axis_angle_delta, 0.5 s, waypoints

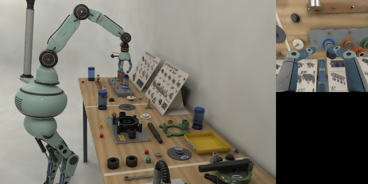R 452 -231 180, 0 1 -100, 87 49 0, 39, tips 0 -27 146, 24 14 147, -24 14 146. Base. Camera -852 -1690 641, 68 67 -30, 72 -70 5

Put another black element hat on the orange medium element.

position: -14.3 -5.8 -6.1; rotation: -0.02 0.05 -1.00 5.1; gripper: 3.9; thumb: 0.0 0.0 0.0; index: 0.0 0.1 0.0; middle: 0.0 0.0 0.0
